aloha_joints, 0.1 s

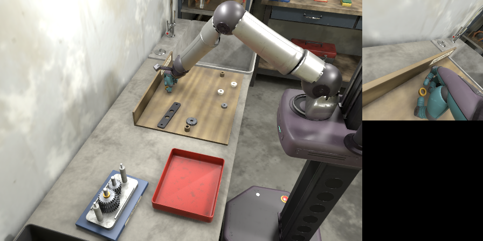R joints 9 64 -20 82 -46 7 100, 634 -277 868, 16 8 -98, 41 -91 0, 17, tips 17 24 106, 17 70 107, 7 43 74, -10 41 66, -21 39 59. Torso joints 772. Base. Camera 357 810 1697, 13 -72 -68, -98 -20 1
[0.159, 1.116, -0.345, 1.424, -0.801, 0.128, 1.750, 0.18, 0.017, 0.024, 0.106, 0.017, 0.070, 0.107, 0.007, 0.043, 0.074, -0.010, 0.041, 0.066, -0.021, 0.039, 0.059, 0.772, 0.000, 0.000, 0.000]

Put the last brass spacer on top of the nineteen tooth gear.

[0.154, 1.127, -0.353, 1.420, -0.798, 0.122, 1.756, 0.18, 0.016, 0.024, 0.106, 0.017, 0.070, 0.107, 0.007, 0.043, 0.074, -0.010, 0.040, 0.065, -0.022, 0.039, 0.059, 0.772, 0.000, 0.000, 0.000]
